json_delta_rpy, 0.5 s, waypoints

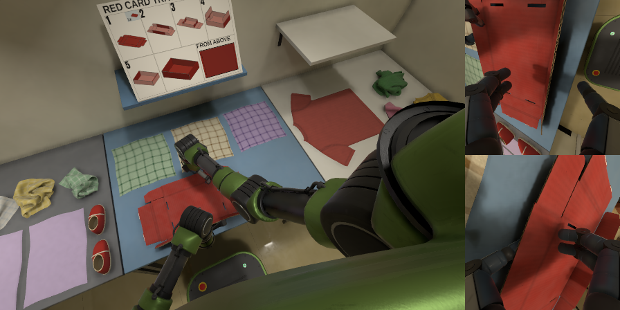R 516 -81 20, -43 -25 -87, -75 -43 50, 43, tips 0 -31 129, 12 30 131, -12 29 131. L 319 1 64, 47 -1 -88, -88 1 -47, 107, tips 0 66 144, 12 -58 147, -12 -58 147. Base. Camera 94 -27 939, 46 -21 -86, -41 -91 0

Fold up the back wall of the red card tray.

{"right": {"position": {"x": 0.2, "y": 0.0, "z": -0.6}, "thumb": {"thumb_x": 0.0, "thumb_y": -0.5, "thumb_z": -0.1}, "index": {"index_x": 0.0, "index_y": 0.1, "index_z": -0.1}, "middle": {"middle_x": 0.0, "middle_y": -0.3, "middle_z": -0.1}}, "left": {"position": {"x": 37.2, "y": 11.9, "z": 28.2}, "rotation": {"roll": -8.3, "pitch": 13.1, "yaw": 29.6}, "grip": 0.80, "thumb": {"thumb_x": 0.0, "thumb_y": -6.7, "thumb_z": 1.6}, "index": {"index_x": 0.0, "index_y": -0.2, "index_z": 0.0}, "middle": {"middle_x": 0.0, "middle_y": 0.1, "middle_z": 0.0}}, "base": {"forward": 0.3, "left": 0.0, "turn_left": 0.0}}
